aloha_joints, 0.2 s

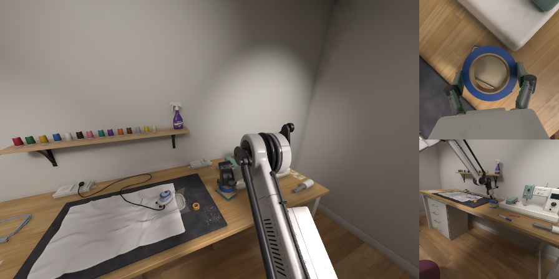R joints 5 52 133 -11 65 25, 881 -117 72, 40 -21 -89, -46 -89 0, 107. Torso joints 366. Base. Camera 71 181 743, 92 -19 -34, -21 -98 0
[0.086, 0.908, 2.324, -0.195, 1.136, 0.439, 0.85, 0.366, 0.000, 0.000, 0.000]

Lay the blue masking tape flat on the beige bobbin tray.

[0.081, 0.957, 2.342, -0.198, 1.136, 0.444, 0.77, 0.366, 0.000, 0.000, 0.000]
